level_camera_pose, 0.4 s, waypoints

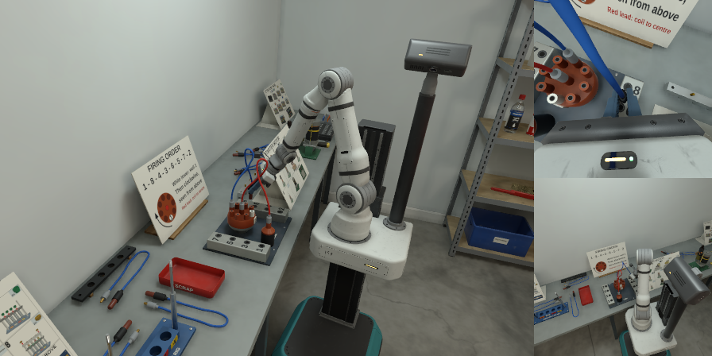R -21 784 1425, -61 80 0, -13 -10 99, 13. Base. Camera 1716, 3 45 89, 100 -6 0
R495696606439580500487490599013 B500500500

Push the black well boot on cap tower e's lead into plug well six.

R499700606441581495492500600000
